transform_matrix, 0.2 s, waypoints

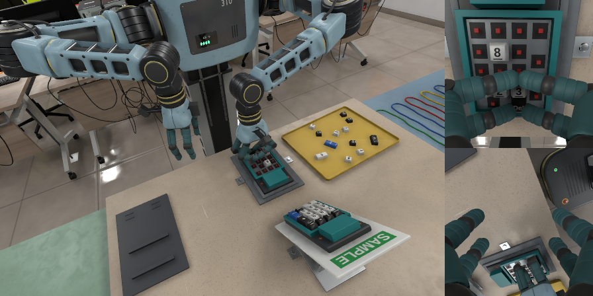R 367 -216 134, 0 0 -100, -90 43 0, 70, tips 19 -43 131, 19 43 131, -19 43 131, -19 -43 131. L 418 -43 25, 16 0 -99, -1 -100 0, 0, tips 19 6 108, 19 -7 109, -19 -10 106, -19 10 106. Base. Camera 816 -248 543, -67 18 -72, 39 91 -13
right matrix: -0.429 -0.903 -0.002 0.367 -0.903 0.429 0.001 -0.216 0.000 0.003 -1.000 0.134; gripper: 0.070; thumb: 0.019 -0.043 0.131; index: 0.019 0.043 0.131; middle: -0.019 0.043 0.131; ring: -0.019 -0.043 0.131
left matrix: 0.987 -0.007 0.161 0.418 -0.007 -1.000 -0.001 -0.043 0.161 0.000 -0.987 0.025; gripper: 0.000; thumb: 0.019 0.006 0.108; index: 0.019 -0.007 0.109; middle: -0.019 -0.010 0.106; ring: -0.019 0.010 0.106
base: 0.000 0.000 0.000

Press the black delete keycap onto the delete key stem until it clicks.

right matrix: -0.429 -0.903 -0.003 0.369 -0.903 0.429 0.001 -0.216 0.001 0.003 -1.000 0.134; thumb: 0.019 -0.044 0.131
left matrix: 0.985 -0.007 0.175 0.418 -0.007 -1.000 0.003 -0.042 0.175 -0.004 -0.985 0.021; thumb: 0.019 0.005 0.108; index: 0.019 -0.005 0.107; middle: -0.019 -0.007 0.107; ring: -0.019 0.007 0.107
